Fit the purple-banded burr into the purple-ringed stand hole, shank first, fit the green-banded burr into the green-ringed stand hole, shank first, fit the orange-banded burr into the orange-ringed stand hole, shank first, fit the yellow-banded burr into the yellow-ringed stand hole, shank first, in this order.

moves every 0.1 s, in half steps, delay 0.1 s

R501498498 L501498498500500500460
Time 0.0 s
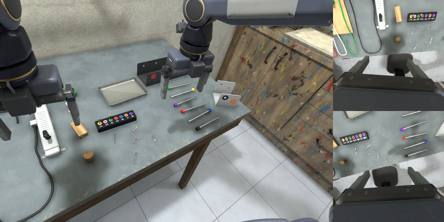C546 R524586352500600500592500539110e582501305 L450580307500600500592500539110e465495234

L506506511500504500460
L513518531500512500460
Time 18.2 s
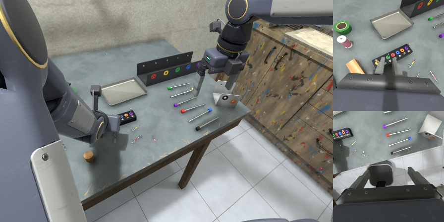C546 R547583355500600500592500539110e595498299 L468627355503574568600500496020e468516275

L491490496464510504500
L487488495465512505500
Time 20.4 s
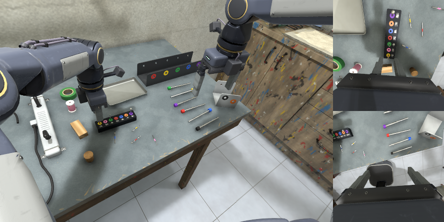C546 R547583355500600500592500539110e596498299 L459623355500600500550500414030e452537281

L501508498
L499518497500500500487
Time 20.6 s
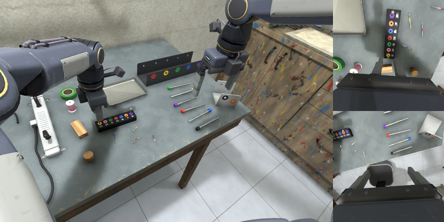C546 R547583355500600500592500539110e596498299 L459623355500600500550500414030e452537281

L499522497
L501518498
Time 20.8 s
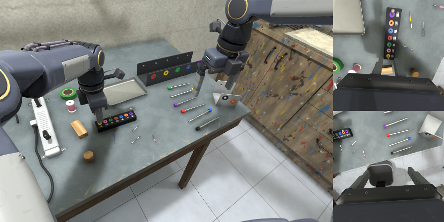C546 R547584355500600500592500539110e596498299 L459625354500600500550500414030e452537282

L501516498
L501512498
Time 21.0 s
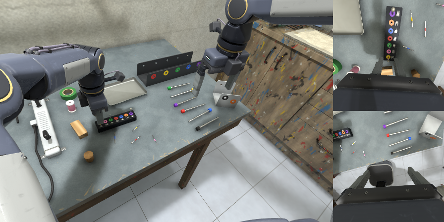C546 R547584355500600500592500539110e596498299 L459627355500600500550500414025e452538282

L501508498
hold
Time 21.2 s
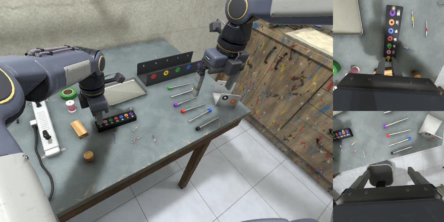C546 R547584355500600500592500539110e596498299 L459629355500600500550500414017e452539283

hold
L499498497502500501483
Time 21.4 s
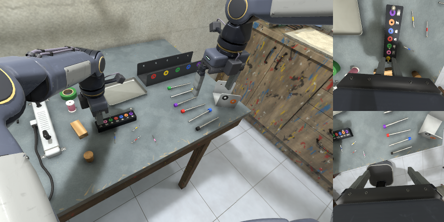C546 R547584355500600500592500539110e596498299 L459629355500600500550500414017e452539283

hold
L499498497500500500500
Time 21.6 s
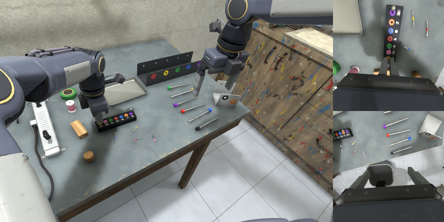C546 R547584355500600500592500539110e596498299 L459629355500600500550501414005e452539282

hold
hold
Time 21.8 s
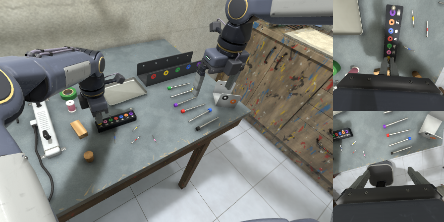C546 R547584355500600500592500539110e596498299 L459629354500600500550500414005e452539282

L501498498
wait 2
L501490498
L501482498
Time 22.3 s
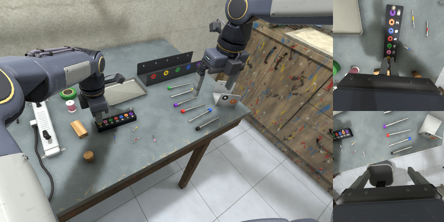C546 R547583355500600500592500539110e596498299 L459629354500600500550500414005e452539282

L501476498
L501476498
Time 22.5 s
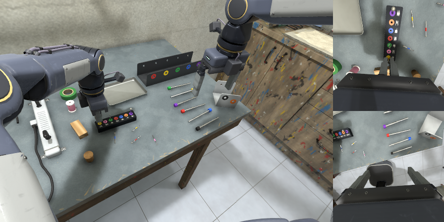C546 R547583355500600500592500539110e596498299 L459626354500600500550500414005e452538282

L501472498
L503466499
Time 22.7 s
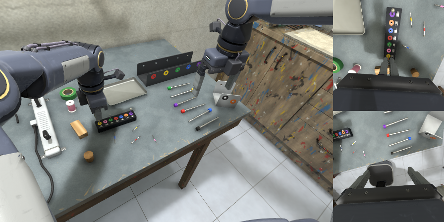C546 R547584355500600500592500539110e596498299 L459624354500600500550500414005e452537281

L511452505
L523446512
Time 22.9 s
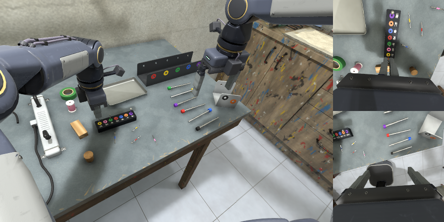C546 R547584355500600500592500539110e596498299 L460619355500600500550500414005e453535281

L543460522
L557486531
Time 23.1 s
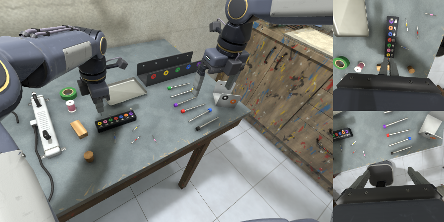C546 R547583355500600500592500539110e596498299 L462615356500600500550500414005e454534281

L562498533
L562502533e535526535
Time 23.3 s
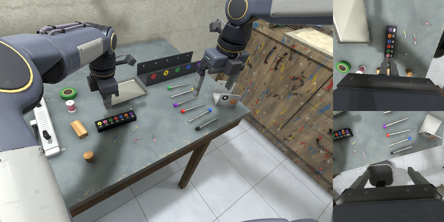C546 R547584355500600500592500539110e596498299 L468614360500600500550500414005e458534284

L560510532
L551522528
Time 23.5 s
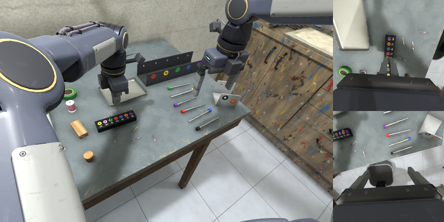C546 R547583355500600500592500539110e596498299 L476615364500600500550500414005e463538289

L533534519
L511536505
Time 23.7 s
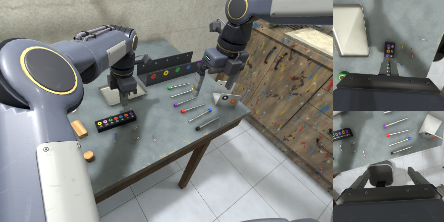C546 R547584355500600500592500539110e596498299 L480619367500600500550500414005e467541292

L501524498
hold
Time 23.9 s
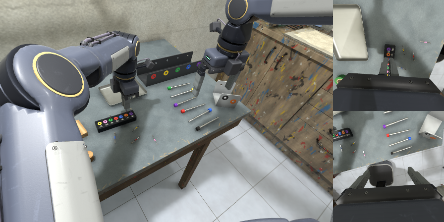C546 R547584355500600500592500539110e596498299 L481622367500600500550500414005e467542292

hold
L501498498
hold
L501502498
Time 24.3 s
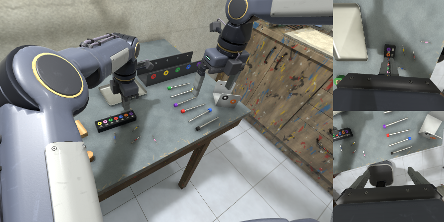C546 R547584355500600500592500539110e596498299 L481622367500600500550500414005e466542293

L501506498
L499510497
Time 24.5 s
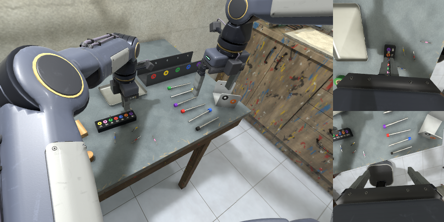C546 R547584355500600500592500539110e596498299 L481622367500600500550500414005e466542293

L499510497498500499500
L499508497
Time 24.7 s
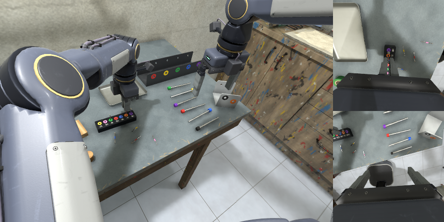C546 R547584355500600500592500539110e596498299 L480624367500600500550500414005e466543293

L501506498
L501504498
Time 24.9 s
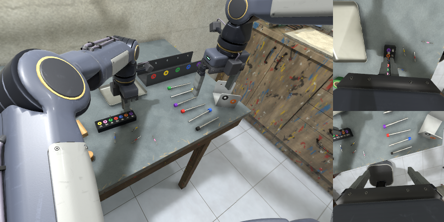C546 R547584355500600500592500539110e596498299 L480625367500600499550499414005e467544293

L501504498
L499506497
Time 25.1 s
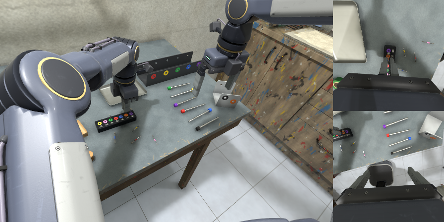C546 R547584355500600500592500539110e596498299 L481625367500600499550499414005e467544293

L501508498
L501508498
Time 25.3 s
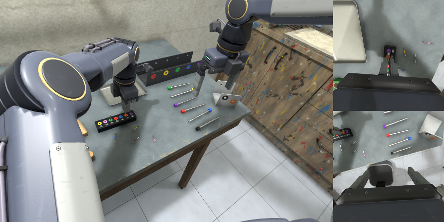C546 R547584355500600500592500539110e596498299 L480626367500600499550499414005e467545294

L501508498
L499510497
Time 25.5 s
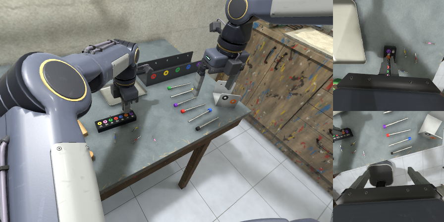C546 R547584355500600500592500539110e596498299 L481627367500600499550499414005e467545294

L499510497
hold
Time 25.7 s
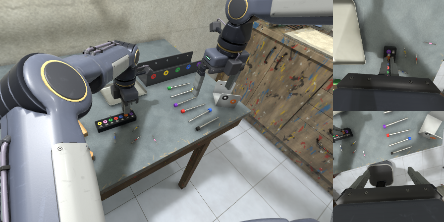C546 R547584355500600500592500539110e596498299 L481628367500600499550499414005e467546294

hold
hold
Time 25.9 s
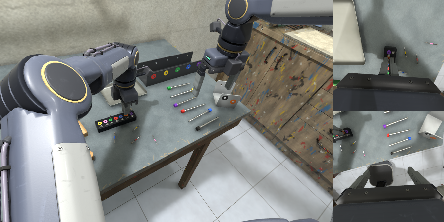C546 R547584355500600500592500539110e596498299 L480629367500600499550499414005e466546294

L501498498500500500521
hold
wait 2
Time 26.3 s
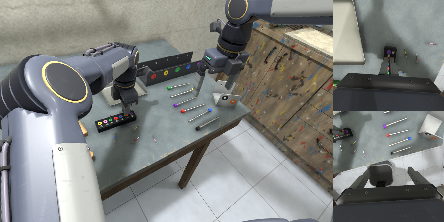C546 R547584355500600500592500539110e596498299 L480629367500600499550499414009e467546294

hold
hold
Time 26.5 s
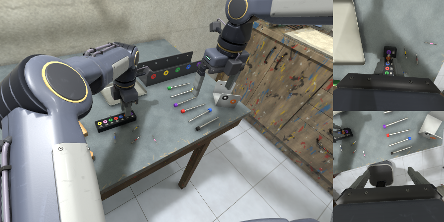C546 R547584355500600500592500539110e596498299 L481629367500600499550499414026e467546294

hold
hold
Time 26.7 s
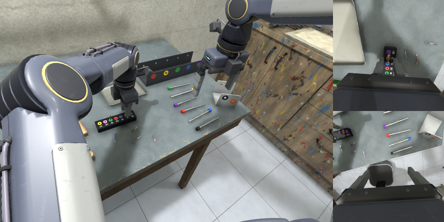C546 R547584355500600500592500539110e596498299 L481629367500600499550499414026e467546294

hold
R488506497496506500460 L499474497
